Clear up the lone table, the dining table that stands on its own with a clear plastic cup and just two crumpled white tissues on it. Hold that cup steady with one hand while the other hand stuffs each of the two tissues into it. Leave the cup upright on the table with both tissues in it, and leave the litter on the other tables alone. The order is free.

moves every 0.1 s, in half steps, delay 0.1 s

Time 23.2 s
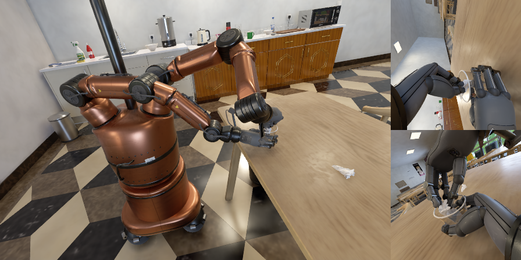C531 R561601400586526544546500411047t512510604i518569605m503569605r489568602e450547418 L560591400496580559404514475000t512470605i518458605m503456607r489462602e533524436

Li500505498
L498494500t501497499i500497501m500498499r499492502
L498490500t501512500i501482502m500488499r498479502
L498490500t501522499i500473500m500475498r499469500
L498492500t500523499i499474498m501477498r501475499
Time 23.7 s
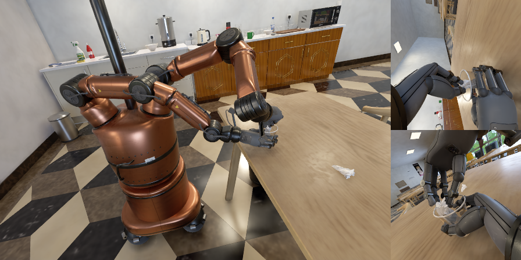C531 R561601400586526544546500411047t513510604i518569605m503569606r489567602e450547418 L559590400496581559404514475030t513483605i518440608m503439606r488439604e533523436

L498492500i499483497m501483499
L500492500t500507499r502493499
L500492500t500502500i500498500m500498500
L500492500
L498492502
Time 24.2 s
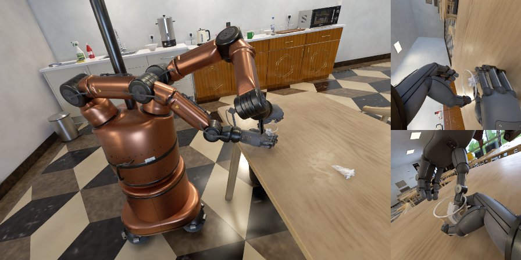C531 R561601400586526544546500411046t513510604i518568605m503569606r489567602e450547418 L559588400496581559404514475053t512494604i517429606m504428605r490428602e533522436

Rt499505500m500498499 L498488502
L500484500
L500480500
L500472500
L504468497
